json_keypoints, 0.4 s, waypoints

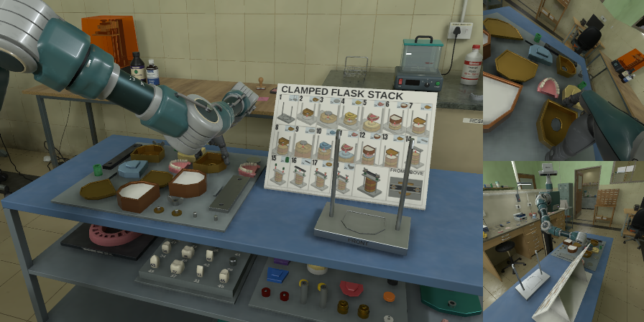R 601 -252 896, 0 0 -100, 30 95 0, 96, tips 15 -10 124, 24 101 126, 6 103 125, -10 40 66, -21 39 60. Base. Camera -450 -696 1397, 86 29 -41, 31 -95 -2
{"arm": {"points": [601.6, -252.5, 1015.8, 583.9, -307.6, 895.8, 618.4, -196.9, 895.9], "thumb": [15.3, -9.6, 123.7], "index": [23.8, 101.3, 125.8], "middle": [5.9, 102.6, 125.5], "ring": [-9.6, 40.5, 66.1], "little": [-21.4, 39.0, 60.0]}, "base": [0.0, 0.0, 0.000]}

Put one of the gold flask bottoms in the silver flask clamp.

{"arm": {"points": [602.4, -252.4, 1007.0, 583.1, -307.6, 887.3, 618.8, -197.3, 886.8], "thumb": [15.3, -9.9, 124.3], "index": [23.9, 102.5, 125.8], "middle": [5.9, 102.6, 125.4], "ring": [-9.8, 39.9, 66.0], "little": [-20.9, 38.7, 59.9]}, "base": [-0.1, 0.0, 0.000]}
